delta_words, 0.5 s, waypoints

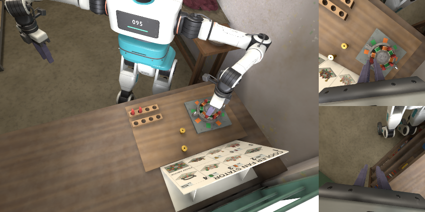R -493 708 678, 0 100 0, 84 0 -54, 32. L 303 781 454, 0 100 1, 47 -1 88, 14. Base. Camera 900, 6 85 52, 100 -8 0

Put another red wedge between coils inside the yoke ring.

R right 0 L down 32 tipaway 0 close 14 B500500500
